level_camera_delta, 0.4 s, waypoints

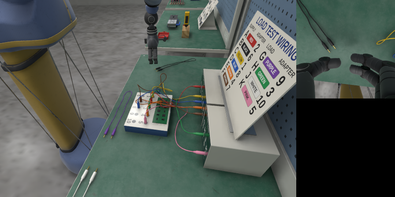R 15 509 972, 4 100 -1, -11 -1 -99, 20, tips 0 -22 159, 15 21 160, -15 21 160. Base. Camera 1416, -3 65 76, 100 5 0

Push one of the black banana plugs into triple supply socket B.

R504512531500432504501i500500500m500501500 B500500500
